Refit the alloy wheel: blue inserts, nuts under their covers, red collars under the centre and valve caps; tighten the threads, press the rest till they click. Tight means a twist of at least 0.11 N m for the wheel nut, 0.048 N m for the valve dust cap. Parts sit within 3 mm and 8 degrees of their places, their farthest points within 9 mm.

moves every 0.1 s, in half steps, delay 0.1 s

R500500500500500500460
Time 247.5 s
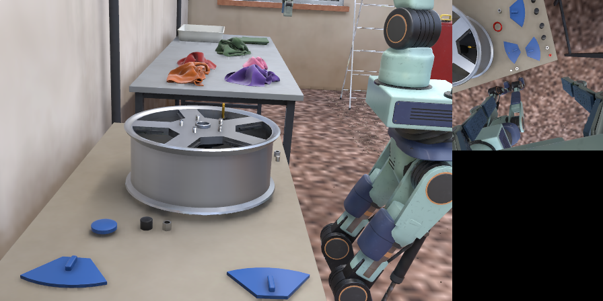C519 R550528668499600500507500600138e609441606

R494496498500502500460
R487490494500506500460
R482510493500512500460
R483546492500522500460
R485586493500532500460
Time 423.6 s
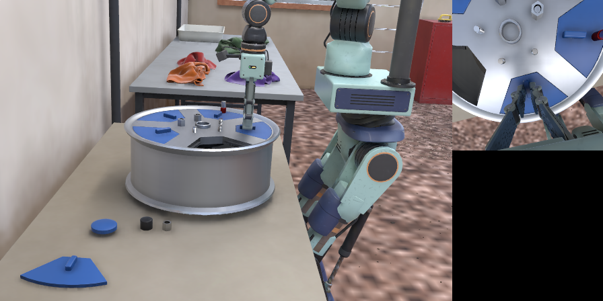C519 R518591573499600499503501600017e567449582

hold
hold
hold
R502490501
R500470500
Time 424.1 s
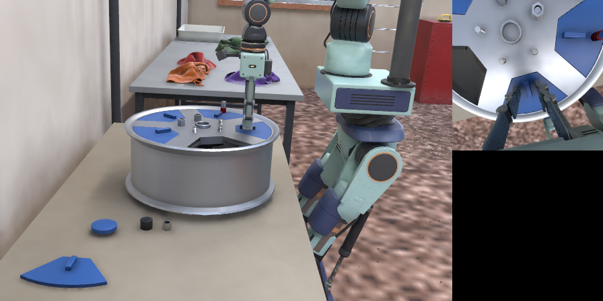C519 R518591573499600499503501600036e567449582

R490458513
R475458534500496500500
R454468561501494498500
R440478582501492498500e471502518
R431488593501490498500e457508512
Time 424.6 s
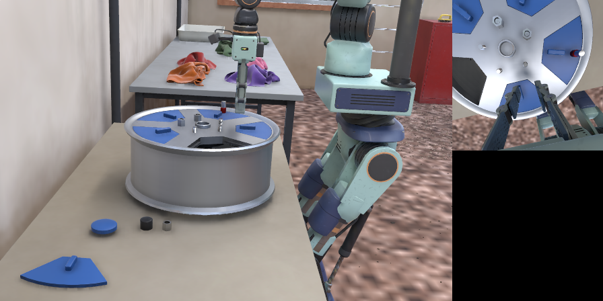C519 R511581583500600499500501600036e569445590

R427494598500490500500e447512512
R427498598500490500500
R428500596502488501500
R428504596502488501500
R427506598502490501500
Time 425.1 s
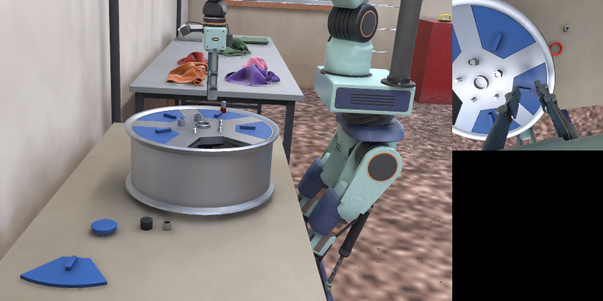C519 R493580607500600499491501600036e555449594

R428510596502490501500
R428516596502488501500
R430528595502488501500e424550534
R431538593500490500500e423558539
R435552589502490501500
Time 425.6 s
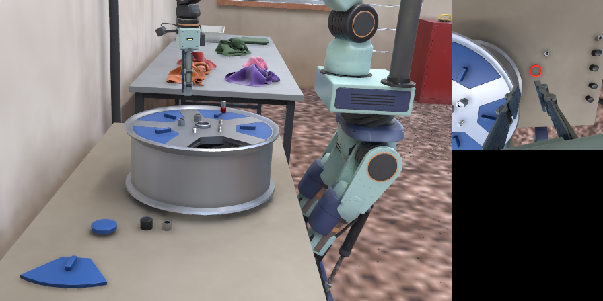C519 R471585635501600499479501598036e535459603

R441568581502490501500
R450586565500488503500
R460600550500488503500
R473610534500490503500
R482614519500490503500e456578524
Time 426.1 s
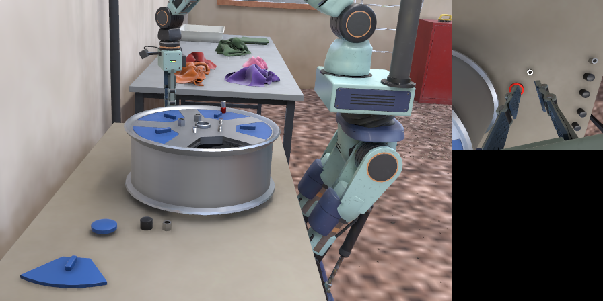C519 R458604653501600499470501595036e515479616

R491600508e467566512
R497576500503496502500e478548508
R501548498
hold
hold
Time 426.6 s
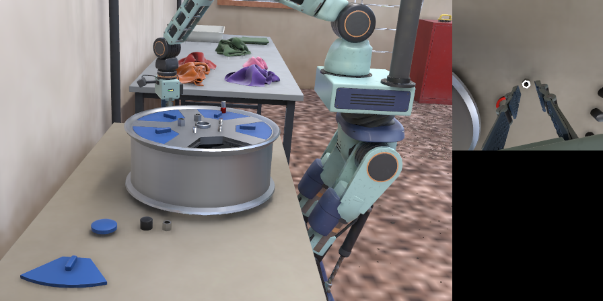C519 R456628656500600500465500594036e507495621

hold
hold
R500520497
R499538494
R498540496498500499500
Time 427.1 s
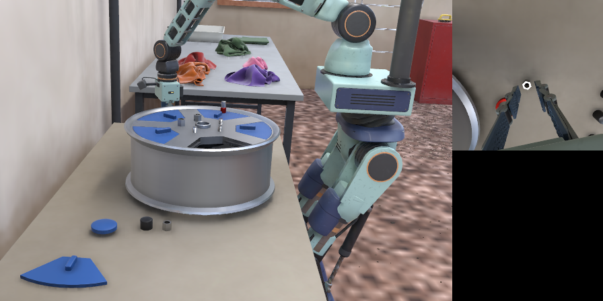C519 R456629656500600500465500594036e507496621

R498528499
R500518500
R500512500
hold
hold
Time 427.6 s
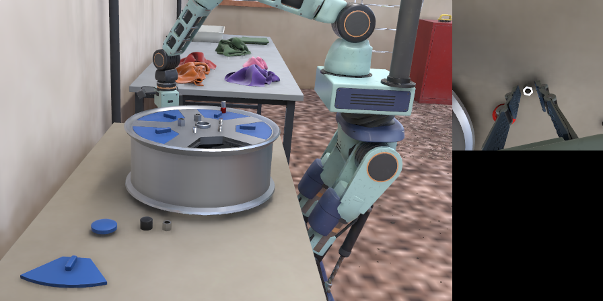C519 R456636655500600500465501594036e505502622

hold
R500500500500500500464
hold
hold
hold
hold
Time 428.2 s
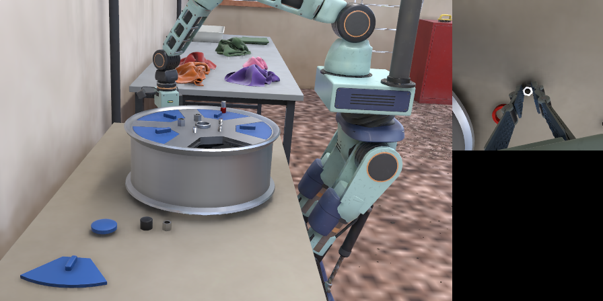C519 R456636655500600499465501594019e505502623

hold
hold
hold
R500486500500498500500
R500460500
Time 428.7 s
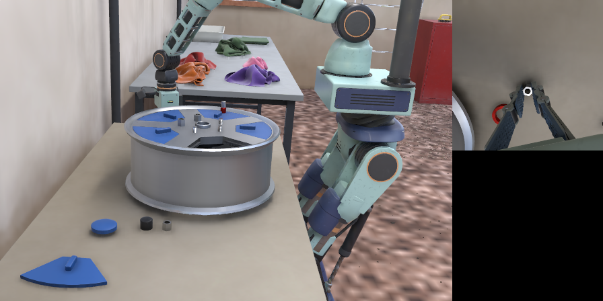C519 R456636655500600499465501594018e505502623

R501428498500480500500
R502398494500450500500e531424494
R510382485500428500500e542410492
R517380472500416497500
R526384454500410497500
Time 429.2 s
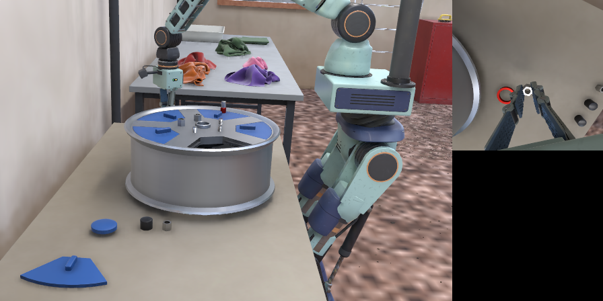C519 R457615654499600500437500577018e512485621

R537400437500412497500
R547414422498410499500
R555430408498410499500
R559448401500410497500
R562462393500408497500e562450473
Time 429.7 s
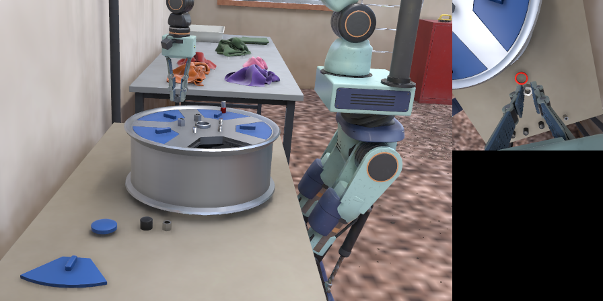C519 R468589636499600500400499504018e531461618

R564474390500410497500
R566484391498412499500
R566488391498410499500
R566488391498410499500
R562492393500416497500
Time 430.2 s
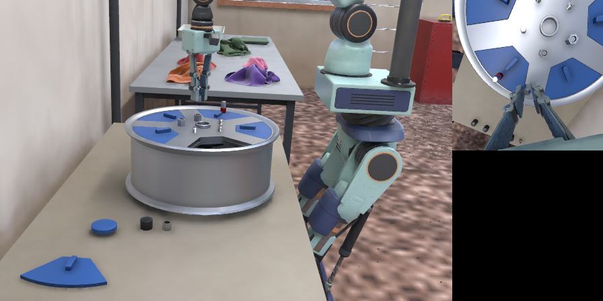C519 R486582607499600500432500427018e547449612

R560496399500424497500
R550504417498444499500
R532514447498472499500
R514516476498492499500
R505510491498498499500
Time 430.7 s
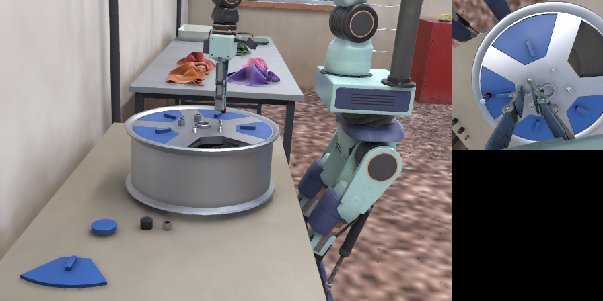C519 R500582583499600501484500401018e553447607

hold
hold
hold
R499506502
R499512504
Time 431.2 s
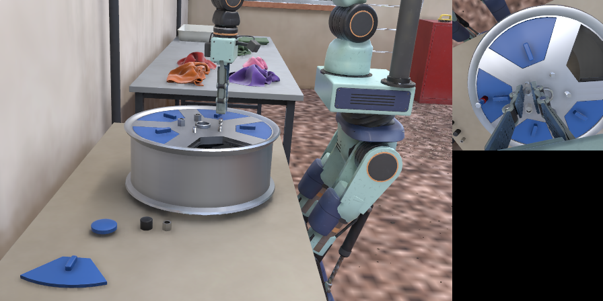C519 R501584582500600500485500401018e552447607

R499514504497500500500
R500510503
R500506500500500500500
hold
hold
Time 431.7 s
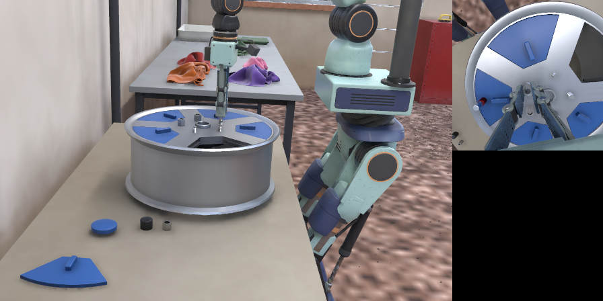C519 R500586583500600499485499401018e550448607

hold
R501504498
R501510498
R500512500
R500510500
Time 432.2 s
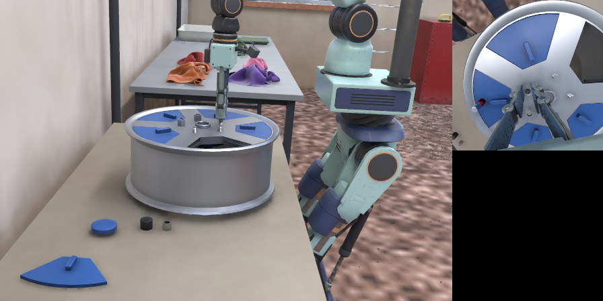C519 R500588583500600499485499401018e550449607

R500510500e496504489
R500512500e496504489
hold
hold
R500502500500524500500
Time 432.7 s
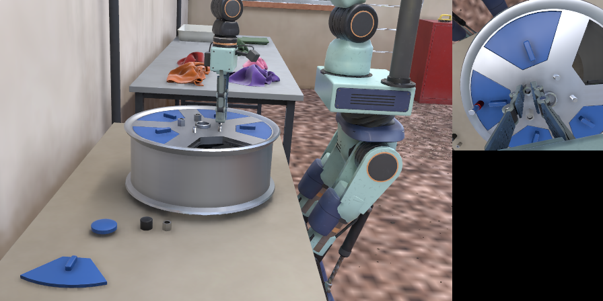C519 R500590583500600499485499401018e548450605

R500502500500552500500
R498502499500582500500
R498502499500606500500
R498502499500618500500
R498502499501622498500
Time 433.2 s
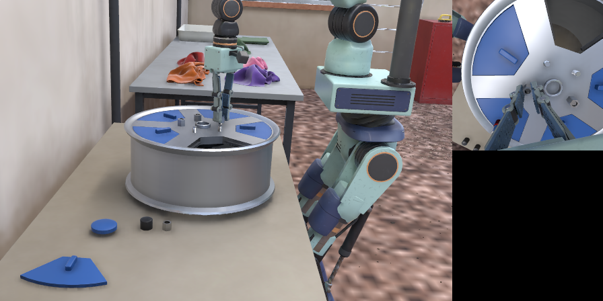C519 R500590583500600499435499424018e550450601

R499502502501620498500
R499502502502620501500e511504463
R499502502502620501500
R499502502500618500500
R498502503500620500500
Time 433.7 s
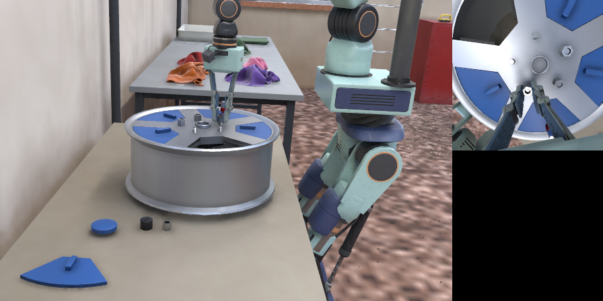C519 R500590582500600499407500537018e552450593

R498502503501618498500e511510460
R498502503500620500500
R499502504502620501500
R499502504502620501500
R499502504502620501500
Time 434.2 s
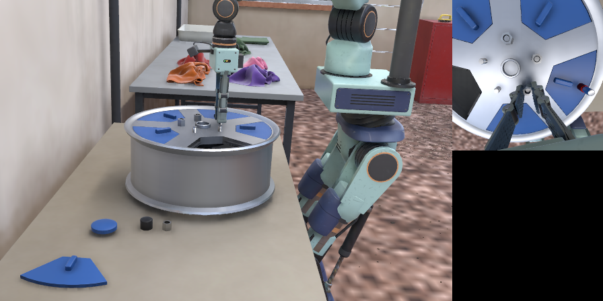C519 R500590582500600499491501600018e556452584

R499502504502620501500e513516454
R499502504502618501500
R499500504502618501500
R501500506502618501500
R501500506502620501500e517528450
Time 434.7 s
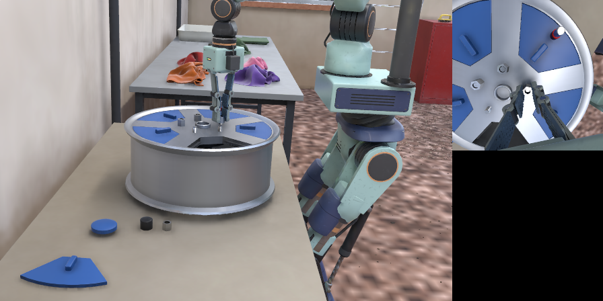C519 R500590582500600499586501551018e559456574

R501500506502620501500
R501500506502620501500
R501500506503616500500
R499500504503592500500
R499500504502566501500
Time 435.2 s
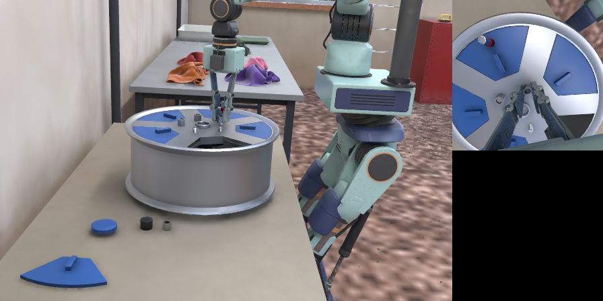C519 R500590582500600499586499448018e563463562

R499500504502534501500
R499500504503512500500
hold
hold
R499500504502476501512e499498502
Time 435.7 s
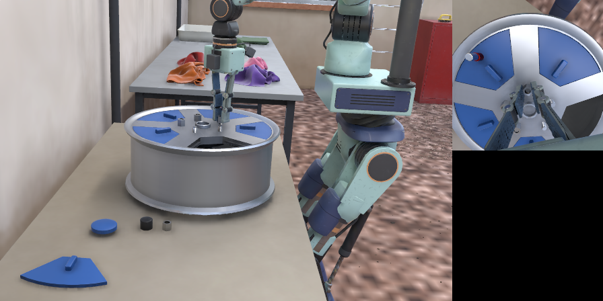C519 R500590582500600499572499431018e564466558

R499500504502450501500
R499500504501422498500
R500500500501400498500
R498500499501388498500e489474540
R500500500501388498500
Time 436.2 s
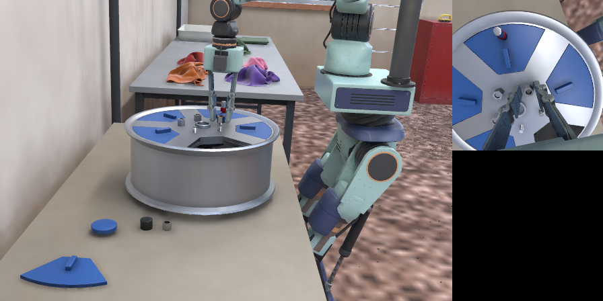C519 R500590583500600499599500488030e562461564

R500500500500388500500
R500498500498390499500e489480540
R501498498498390499500
R500500497500390500500
R500500500501390498500
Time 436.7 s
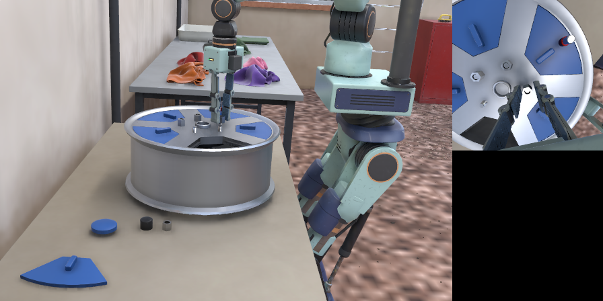C519 R500590583500600499559501581030e559456575

R500500500501388498500
R501500498498388499500e487488533
R501500498498388499500
R501500498500390500500
R500500500500388500500
